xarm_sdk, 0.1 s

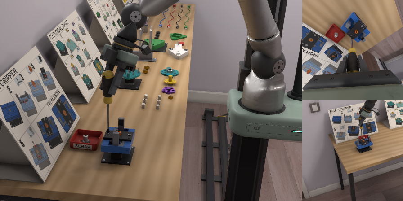R 337 -500 225, 31 -28 -91, 67 74 0, 33. Camera 1626 -270 765, -91 -7 -40, -10 99 4
arm.set_servo_cartesian([337.0, -500.4, 224.9, 180.0, 24.4, 137.9])
arm.set_gripper_position(252)

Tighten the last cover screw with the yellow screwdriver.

arm.set_servo_cartesian([336.4, -499.7, 221.0, 179.9, 24.1, 127.3])
arm.set_gripper_position(178)
